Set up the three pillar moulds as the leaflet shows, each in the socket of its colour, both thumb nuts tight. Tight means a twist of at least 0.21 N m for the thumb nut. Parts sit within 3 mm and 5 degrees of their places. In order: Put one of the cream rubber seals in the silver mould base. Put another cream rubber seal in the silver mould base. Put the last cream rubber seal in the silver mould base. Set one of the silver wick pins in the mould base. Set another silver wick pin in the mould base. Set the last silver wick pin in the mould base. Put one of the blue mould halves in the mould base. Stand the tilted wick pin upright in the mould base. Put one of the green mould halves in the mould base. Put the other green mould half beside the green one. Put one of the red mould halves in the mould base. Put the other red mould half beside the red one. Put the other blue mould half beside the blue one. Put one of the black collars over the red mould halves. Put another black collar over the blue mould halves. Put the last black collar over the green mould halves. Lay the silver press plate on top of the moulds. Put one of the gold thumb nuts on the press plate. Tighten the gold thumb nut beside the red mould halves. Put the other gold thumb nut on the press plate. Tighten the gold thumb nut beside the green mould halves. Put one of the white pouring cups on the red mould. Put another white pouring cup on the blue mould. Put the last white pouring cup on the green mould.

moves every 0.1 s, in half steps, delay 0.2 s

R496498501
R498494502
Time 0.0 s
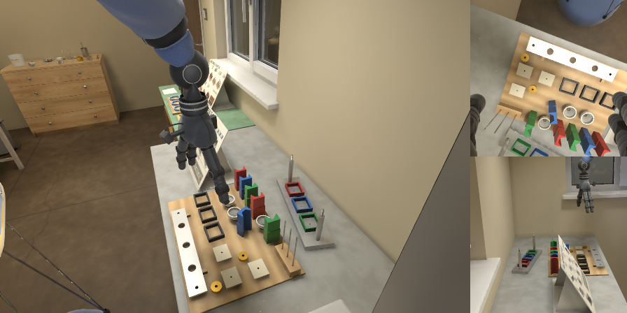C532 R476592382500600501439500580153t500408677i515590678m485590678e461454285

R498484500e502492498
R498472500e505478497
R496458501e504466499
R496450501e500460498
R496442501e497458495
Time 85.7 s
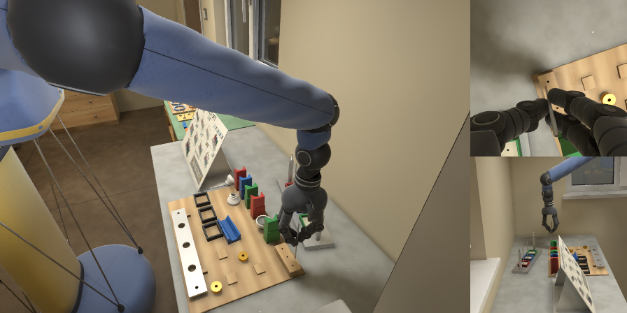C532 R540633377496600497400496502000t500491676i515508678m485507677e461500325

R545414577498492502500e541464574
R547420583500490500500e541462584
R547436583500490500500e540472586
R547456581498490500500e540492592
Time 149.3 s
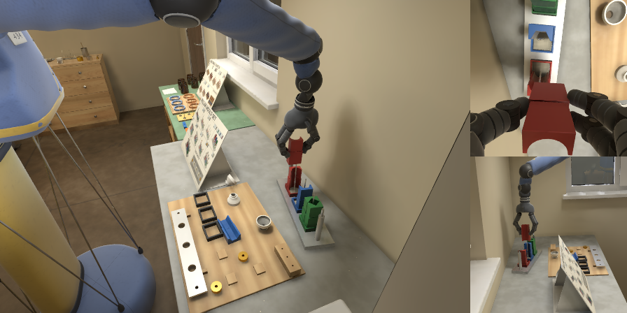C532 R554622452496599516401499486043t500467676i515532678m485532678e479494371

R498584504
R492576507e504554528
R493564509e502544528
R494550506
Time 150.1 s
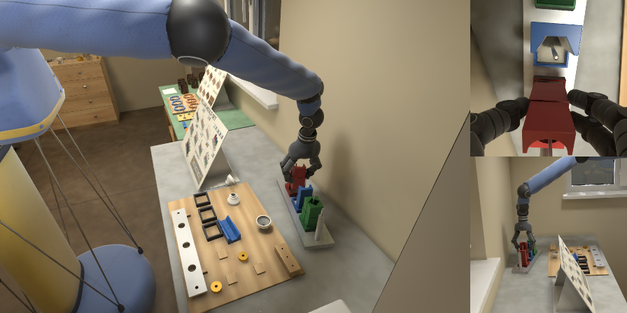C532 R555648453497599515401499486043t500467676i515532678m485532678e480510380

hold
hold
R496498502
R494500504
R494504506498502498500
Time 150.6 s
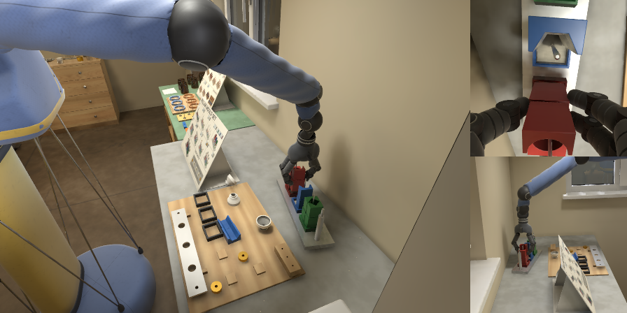C532 R555649453498599515401500486043t500467676i515532678m485532678e480510380

R496506506
R496508504
R496508502
R496508502
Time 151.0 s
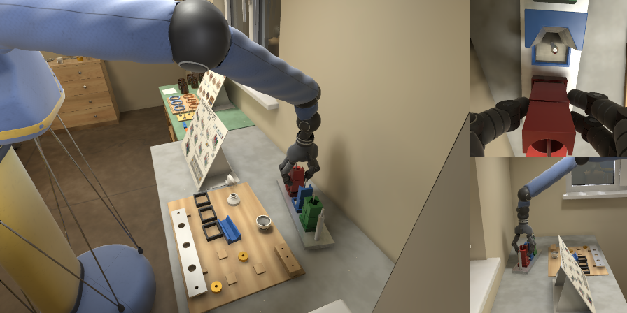C532 R555652454498599515401500487043t500467676i515532678m485532678e480512381

R498508502
R498506502
R498504502
hold
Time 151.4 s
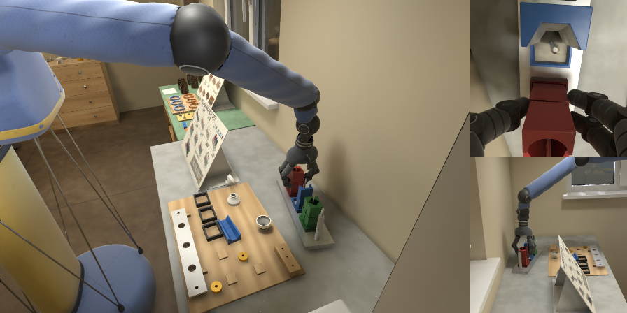C532 R555654454498599515401500487043t500467676i515532678m485532678e480514382

hold
R496496500
hold
Rt500509498i500494499m500492499
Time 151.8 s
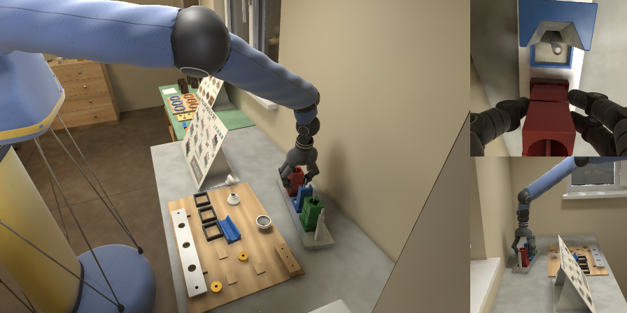C532 R555655455498599515401500487043t500467676i515532678m485532678e480514382

Rt500503499i500498499m500497499
Rt500499500i500501500m500501500
Rt500498500i500502500m500502500
Rt500497500i500503500m500503500
Rt500496500i500504500m500504500
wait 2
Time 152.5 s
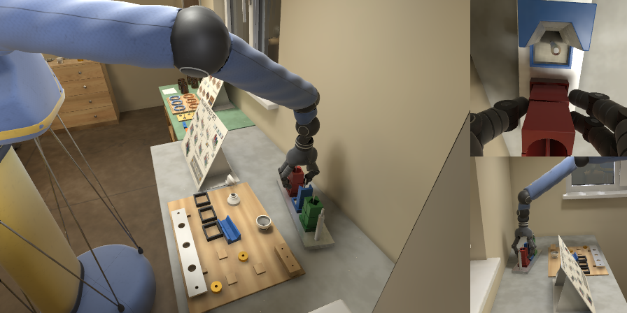C532 R555655455498599515401500487049t500463677i515535678m485535678e480514382

hold
Rm500501500
R498494502
R498484502
R498468500
R496446500
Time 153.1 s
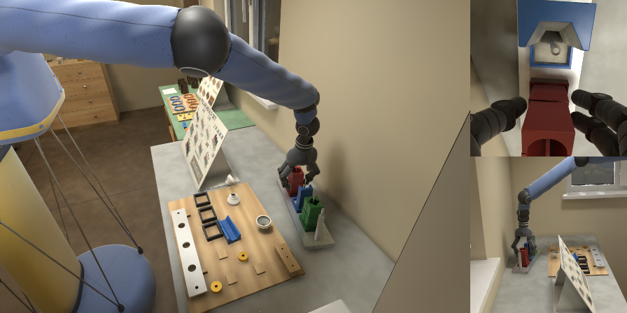C532 R555654455498599515401500487054t500461677i515538678m485538678e480513382

R496428500500502500500t500498500i500501500m500501500
R490416495500510502500
R481414487502522502500t500499500i500501500e495456456
R466424476504538500500
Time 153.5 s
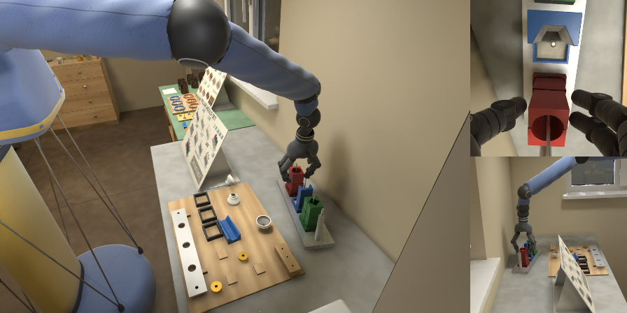C532 R554641454499599515401501490056t500460677i515538678m485538678e480506376

R454436467504552500500
R441456458506566500500
R435474456506574500500
R433492454506578500500
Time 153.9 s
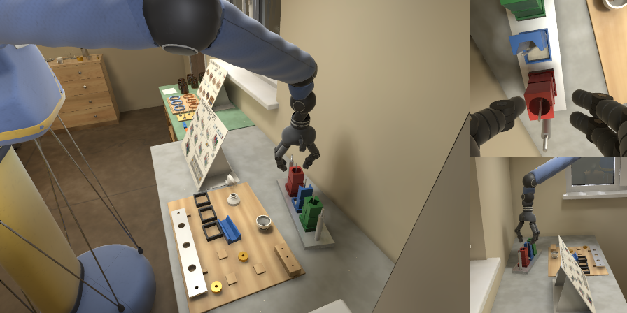C532 R547628449504598517402501519057t500460677i515538678m485539678e475500356

R433500456506578498500e465522418
R433510454506578498500e465522426
R433514456506578496500e470520442
R433518454504578496500
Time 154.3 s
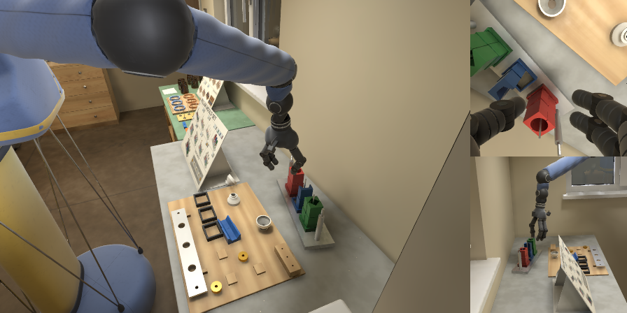C532 R534627439516598516427501568057t500460677i515538678m485539678e468504337

R435514456502578494500
R433518456500578494500
R435520456500578494500e493520490
R435522458500576494500e500516504
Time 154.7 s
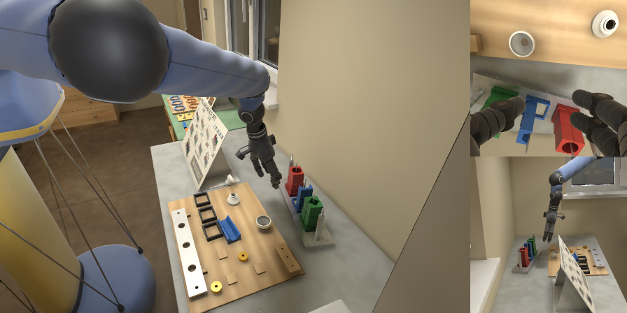C532 R522631429526596507476500597057t500460677i515539678m485539678e463508329

R437520460498574494500
R437522460496574494500
R439524460496574494500
R441526458496576494500e516518535
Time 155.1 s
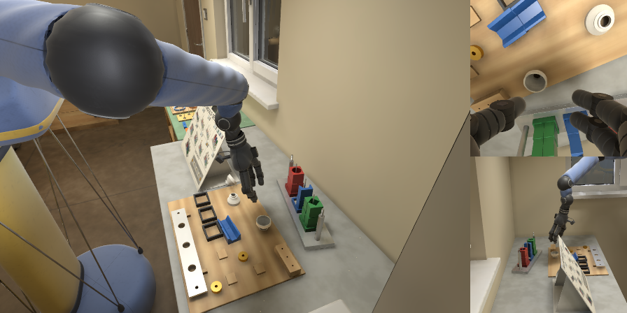C532 R509636419530595491530499595057t500460677i515539678m485539678e463512330

R439530458494574496500e527490550
R446532463494568496500e534470564
R454536469494558498500e532468564
R466538476494544500500e523488547
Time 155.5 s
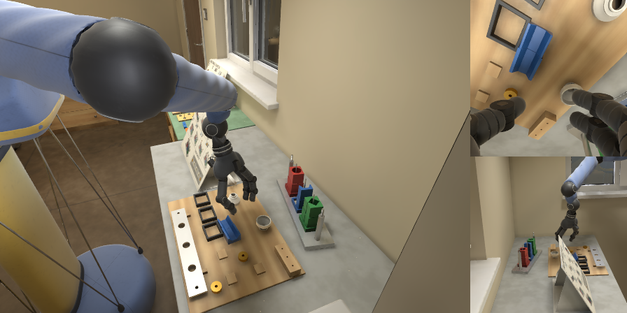C532 R497643410524594475574499567057t500460677i515539678m485539678e468511339

R479538485496526500500e512512529
R487536491498514500500e505520516
R494526498
R498512500
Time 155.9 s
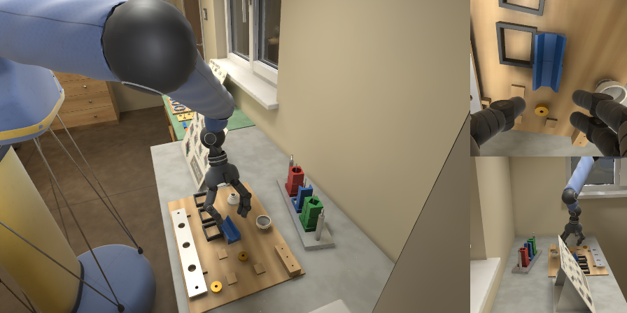C532 R491652405517593467590500544057t500460677i515539678m485539678e471511346

R498502502
hold
hold
R498498500
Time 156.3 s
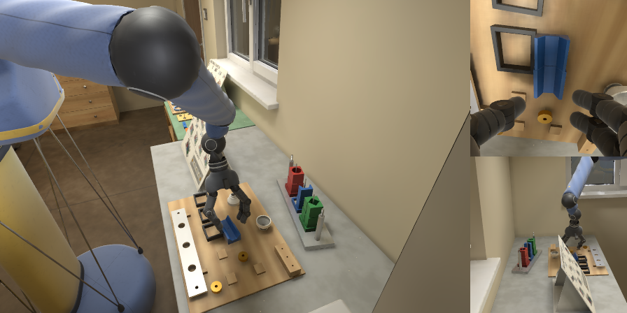C532 R491654405516593466590500544057t500460677i515539678m485539678e471512347

hold
hold
hold
R496504502
R496514502
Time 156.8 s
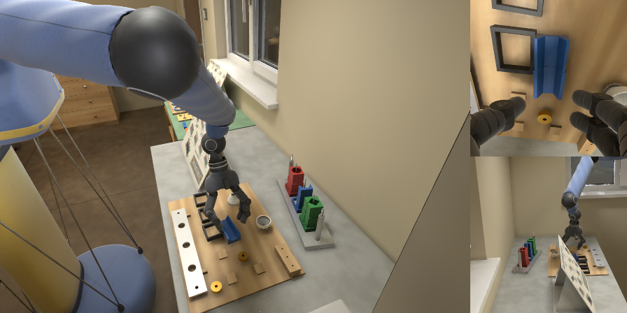C532 R491654405516593466590500544057t500460677i515539678m485539678e471512347

R496524500
R496530500
R496532500
R496530502
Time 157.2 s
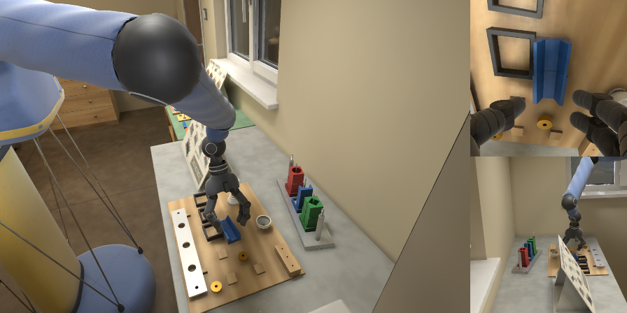C532 R490660405516593466590500544057t500460677i515539678m485539678e471515348

R496526502
R496520502
R498514500
R496508500
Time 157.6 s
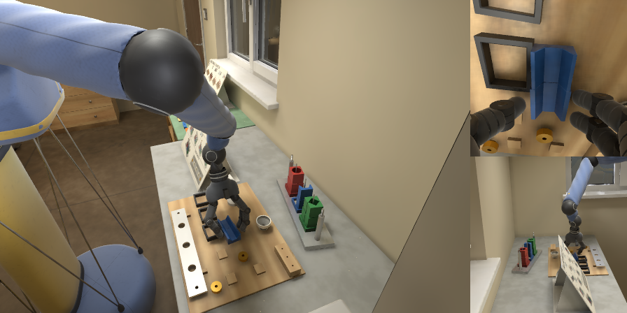C532 R490666405516593466590500544057t500460677i515539678m485539678e471519349

hold
R496500500
hold
Rt500508500i500492501m500495500
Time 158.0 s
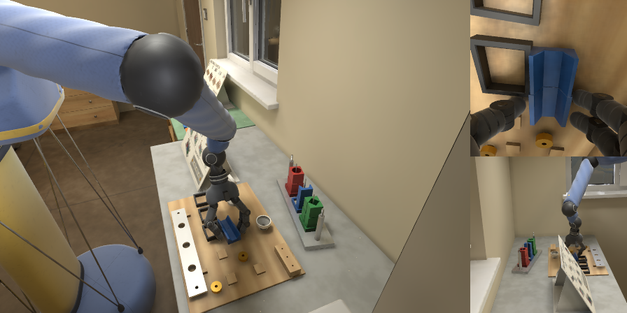C532 R490667405517593467590500544057t500460677i515539678m485539678e471520349

Rt500510500i500490501
Rt500505500i500490500m500495500
Rt500499500i500494500m500495500
Rt500504499i500497499m500497499
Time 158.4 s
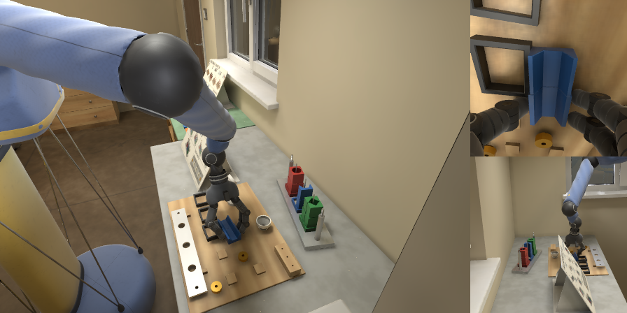C532 R490667405517593467590499544046t500466677i515534679m485535678e471520349

Rt500511497i500493498m500494498
Rt500517495i500489497m500490497
Rt500517495i500487497m500488497
hold
Rt500515496
hold
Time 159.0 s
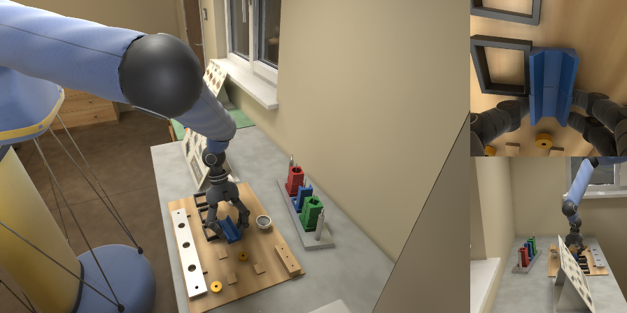C532 R490667405517593467590499544043t500468676i515534678m485534678e471520349

hold
R496486500e502492502
R498474500e502484496
R500458502504504504500e497474484
R500450500510510507500e487470461
R504454496521520513500
R507466490533530518500
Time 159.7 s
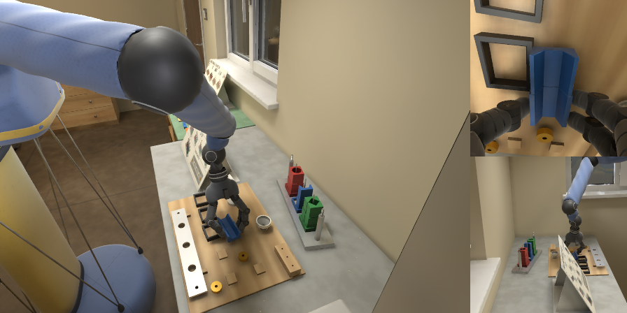C532 R490662405515594468591500542043t500468676i515533678m485534678e470515345

R511476487548538523500
R511486485558542526500
R513490483566544524500e403512362
R513494483569544520500e398518372
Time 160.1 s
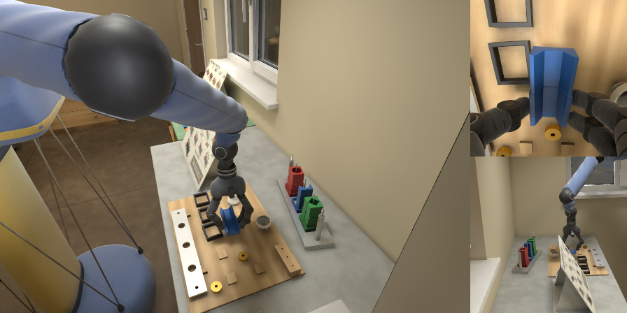C532 R491656404497600492597505522043t500468676i515533678m485534678e458513322

R513494481573542513500e390522379
R513496479577540507500e389526391
R511496479572532497500e402526412
R509498481563526490500
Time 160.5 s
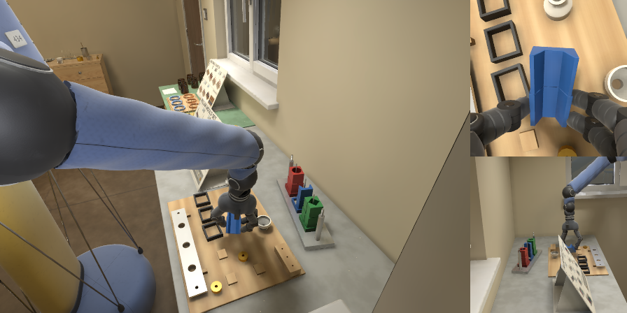C532 R495656402489587547599515494043t500468676i515533678m485534678e437517298

R507498486559520484500
R507504484553516481500
R507506486549512479500
R505512488543510477500
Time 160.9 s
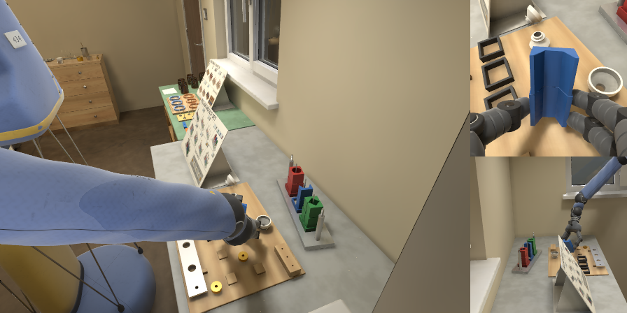C532 R497655399504562579598511486043t500468676i515533678m485534678e424522288

R503520492535508478500
R500526494525506482500
R498524498515502489500
R496518500
